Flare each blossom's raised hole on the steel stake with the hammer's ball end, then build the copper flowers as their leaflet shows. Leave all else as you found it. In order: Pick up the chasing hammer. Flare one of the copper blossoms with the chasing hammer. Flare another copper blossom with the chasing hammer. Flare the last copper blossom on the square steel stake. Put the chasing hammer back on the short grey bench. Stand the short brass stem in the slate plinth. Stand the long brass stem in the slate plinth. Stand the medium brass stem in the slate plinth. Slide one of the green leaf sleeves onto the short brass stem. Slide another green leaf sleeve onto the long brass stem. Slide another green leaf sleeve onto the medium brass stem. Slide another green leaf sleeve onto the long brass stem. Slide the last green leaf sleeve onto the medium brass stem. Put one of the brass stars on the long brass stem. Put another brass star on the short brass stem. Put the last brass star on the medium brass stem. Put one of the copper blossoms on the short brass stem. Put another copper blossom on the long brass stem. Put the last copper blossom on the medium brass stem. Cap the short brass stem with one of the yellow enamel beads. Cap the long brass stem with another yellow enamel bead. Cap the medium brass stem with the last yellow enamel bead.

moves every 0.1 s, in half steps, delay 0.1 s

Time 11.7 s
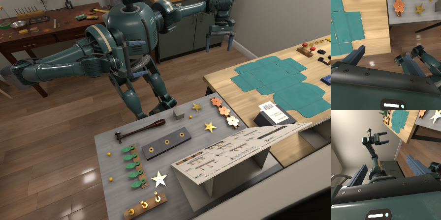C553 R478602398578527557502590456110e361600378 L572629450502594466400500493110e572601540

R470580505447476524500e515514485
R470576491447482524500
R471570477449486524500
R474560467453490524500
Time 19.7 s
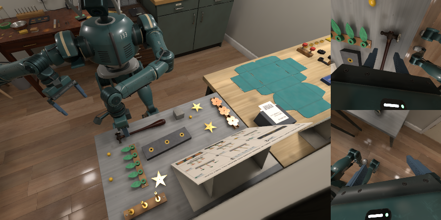C553 R394642368531594484455500411110e308614394 L451664345506599490463511592038e499612406

L508544500
L504534500
L500520500
L500510500
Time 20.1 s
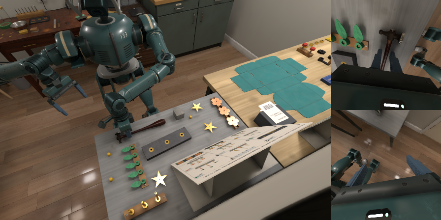C553 R394642368531594484455500411110e308614394 L453672345505599490463511592022e500615407

L500506500
hold
L500502500500500500478
hold
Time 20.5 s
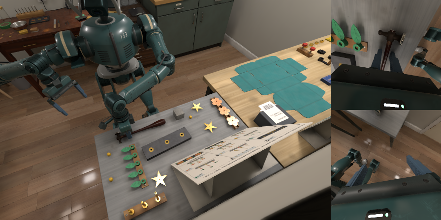C553 R394642368531594484455500411110e308614394 L453673345505599490463511592022e500616407

hold
hold
R500498500500500500460 L500500498
R502488500500500500460 L500494498
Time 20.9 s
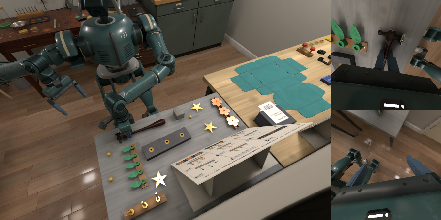C553 R394642368531594484455500411110e308614394 L453673345505599490463511592011e500616407

R508476502500502500460 L500484500
R528460509498510498460 L500464500500500502500
R551450516494518498460 L500448502498494508500
R577454526492526496465e601500399 L500438504493474526500
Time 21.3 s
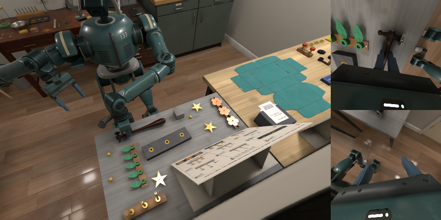C553 R397637369531594483452500412080e312615388 L453669345505599490463511592011e500614407

R599466533490532494500e627474396 L504436506488454543500
R610478537488536491500e634436414 L508440510489446554500
R612486537488538491500e631408436 L507448514495446558500
R610496535488536489500e634402460 L509452516501446560500
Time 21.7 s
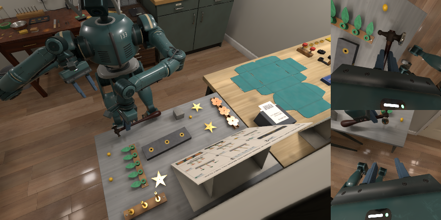C553 R420628377528590466430495428045e345604364 L454654347477595479432499573011e518614415

R613506533489536487500e637404480 L513456519507450562500
R613516531489536485500e646418499 L519456521511454563500
R609524527489532483500e641438515 L521460525515456563500
R593536520491526486500e619470516 L523464527519460565500
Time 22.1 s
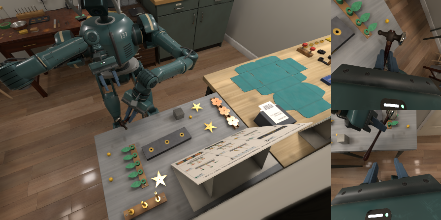C553 R442630383525584452415495448045e369589362 L456646350449581471418465546011e529621423

R574542511494518490500e592500512 L525466527523464567500
R546538502498508494500 L527472529529468567500
R522528497 L529482531531474566500
R506514496502500498500 L527498529529480561500
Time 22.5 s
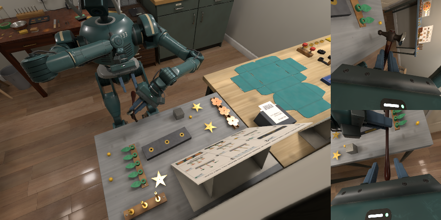C553 R458638385524579444408499460045e391586365 L462638358421550464444418509011e541636442

L523512525526486551500
L515522517516492533500
R500500502500500500500 L506526508507496516500
L500518502
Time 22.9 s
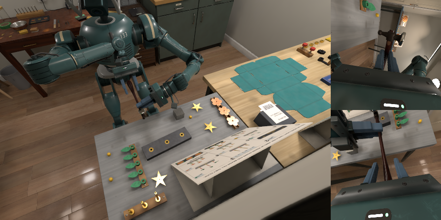C553 R459639385524579444408500460045e391587365 L467641362412529462473404490011e542645451

L500506500
hold
hold
R504510494
R509520486500500498483
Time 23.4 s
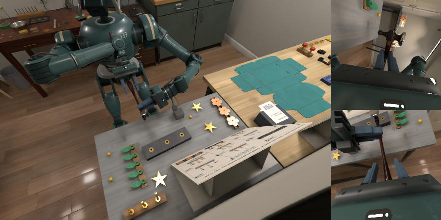C553 R459639385524579444408500460045e391588365 L467642362412528462474404489011e542646451

R515534477500498496500
R517542471502498496500
R513534477
R509520484500500498500
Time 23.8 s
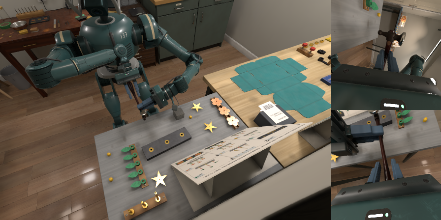C553 R462647380526579445409502460028e390593363 L467643362412528462474404489011e542646451

R504512492
R502506496
hold
R500502500 L500498500502500502500
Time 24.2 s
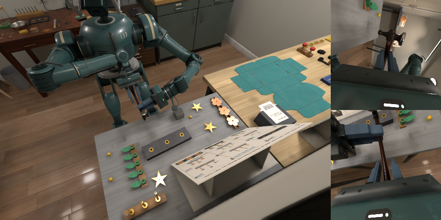C553 R463649378527579445409503460028e390594362 L467643362412528462474404490011e542646451

R500502500500500500472
hold
hold
hold
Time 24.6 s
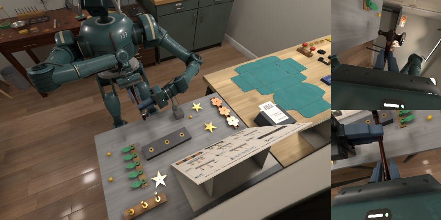C553 R463649378527579445409503460014e390594362 L467643362412528462474404490011e542646451

hold
hold
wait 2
L500500502502500500529
hold
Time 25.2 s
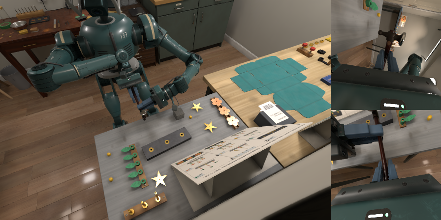C553 R463650378526579445409503460013e390594362 L467642362412528462474404489017e542646451

L500502500
hold
hold
hold
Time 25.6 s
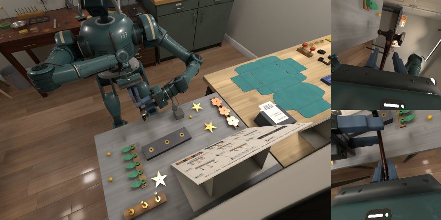C553 R463650378526579445409503460013e390594362 L467642362412528462474404489040e542645451

L504498502
L510496504
L524492511
L537488518
L549486520
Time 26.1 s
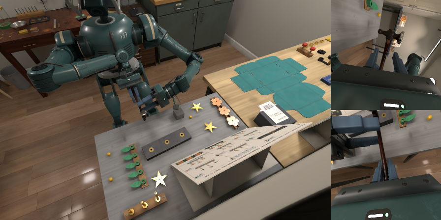C553 R463650378527579445409503460013e390594362 L470641364412528462474404489040e544644454

L551484522
R500492500 L545484520498500500536
R500480502 L531482513
R500460506500498500500 L535486514496498494500
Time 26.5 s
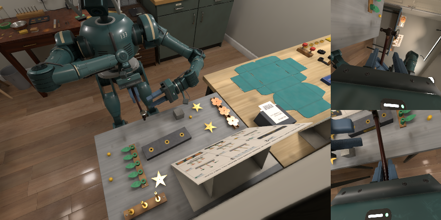C553 R463649378527579445409503460013e390594362 L480638368412528462474404489045e546643459

R503438512500492502500 L559494523491492486500
R507418528500488504500e501450516 L589504532481486473500
R512408551502484504500e511444523 L608516535474480461500
R519412571504482504500e527448527 L616524537470478451500
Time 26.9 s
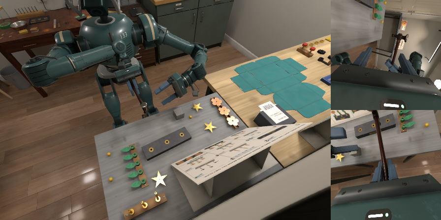C553 R464636381528580447411502455013e389587364 L493637373418534454464407495076e550638469

R522424585504482504500 L618528540473478445500
R525442599504480504500 L620530540475480443500
R527462609502480504500 L620532540479480441500
R524484593502484502500 L622534538483482441500
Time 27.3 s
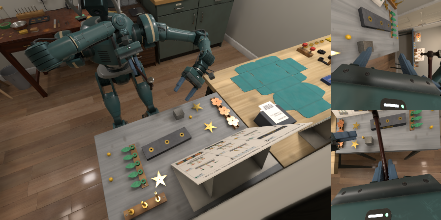C553 R468620400532583455418500443013e398577371 L519643381445550434430429505076e554628492

R512498551502492500500 L622536538485484439500
L593528528490488451500
R500500498 L541512514497494478500
hold
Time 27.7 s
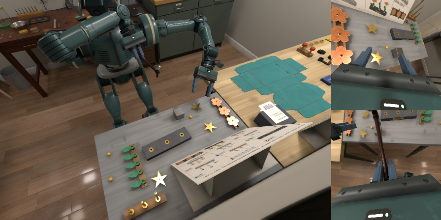C553 R471618413534584458422500437013e405574377 L545650389478559422406466501076e552613507

L500502502500498500500
hold
hold
L510492502500500498500
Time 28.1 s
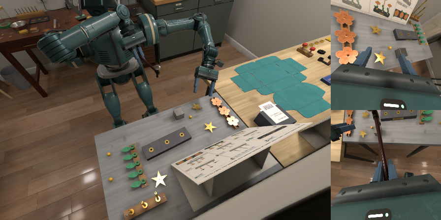C553 R471618412534584458422500437013e405574377 L545650389479559422406466500076e551613507

L524488507500498492500
L553504519499494480500
L581526528497492468500
L591546528498492462500
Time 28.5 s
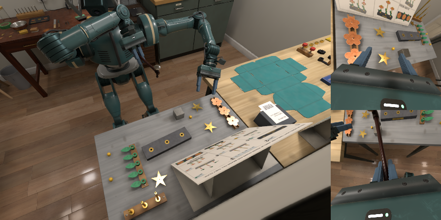C553 R471618412534584458422500437013e405574377 L551650391485560421404474499076e551610509

L583554524500490462500
L555544513501492474500
L528530501
L510518498500500498500
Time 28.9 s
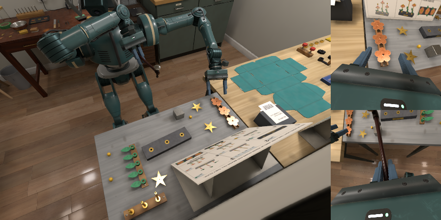C553 R472618412534584458422500437013e405574377 L568660396505560420400499493076e550607511

L504508500500500498500
hold
hold
L498506496500498500494
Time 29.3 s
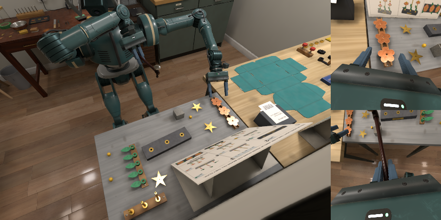C553 R471618412534584458422500437013e405574377 L569662396506560420400500493076e550608510

L496518492
L497532484
L499540480
L499534484
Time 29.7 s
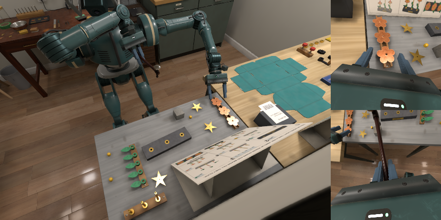C553 R471618412534584458422500437013e405574377 L569667393506560420400500492070e551614507

L500520492
L502510496
L502506498500498500475
hold
